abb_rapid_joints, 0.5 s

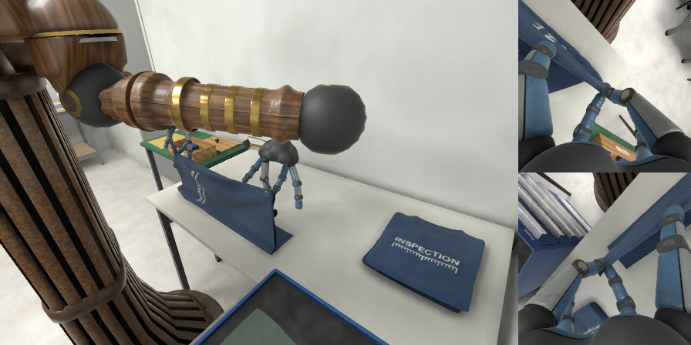R joints 57 85 -103 120 97 -94 53, 471 -265 235, -37 -7 -93, 91 17 -38, 0, tips 0 -9 180, 128 0 171, 1 10 180, -116 0 177. L joints -46 77 103 134 -94 -94 -79, 356 348 235, -37 -6 -92, -91 -17 38, 0, tips 0 8 180, 115 0 177, 0 -11 179, -116 0 177. Torso joints 441. Base. Camera 58 -861 694, 47 75 -47, 82 -57 -8
T_ROB_R: MoveAbsJ [56.7,85.5,-103.4,119.6,96.9,-94.2,52.8], vmax, fine, tool0;
T_ROB_R: g_MoveTo 0.0;
T_ROB_R: Set_thumb [0.0,-9.2,180.3];
T_ROB_R: Set_index [128.5,0.0,171.5];
T_ROB_R: Set_middle [0.8,9.7,180.2];
T_ROB_R: Set_ring [-115.6,0.0,177.3];
T_ROB_L: MoveAbsJ [-46.1,77.1,102.5,133.7,-93.8,-94.2,-79.3], vmax, fine, tool0;
T_ROB_L: g_MoveTo 0.0;
T_ROB_L: Set_thumb [0.0,7.5,180.0];
T_ROB_L: Set_index [115.3,0.0,176.9];
T_ROB_L: Set_middle [0.4,-10.6,179.3];
T_ROB_L: Set_ring [-115.6,0.0,177.1];
Set_torso [440.6];
Set_base [0.0,0.0,0.0];

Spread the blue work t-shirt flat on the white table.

T_ROB_R: MoveAbsJ [58.9,88.3,-101.2,124.1,101.8,-95.8,54.8], vmax, fine, tool0;
T_ROB_R: g_MoveTo 0.1;
T_ROB_R: Set_thumb [0.0,18.0,162.2];
T_ROB_R: Set_index [129.7,0.0,170.5];
T_ROB_R: Set_middle [0.5,-27.1,153.0];
T_ROB_R: Set_ring [-115.5,0.0,177.3];
T_ROB_L: MoveAbsJ [-46.7,78.5,99.3,138.1,-99.5,-95.6,-83.2], vmax, fine, tool0;
T_ROB_L: Set_thumb [0.0,-18.3,162.7];
T_ROB_L: Set_middle [-0.2,24.3,153.6];
T_ROB_L: Set_ring [-115.8,0.0,177.0];
Set_torso [438.6];
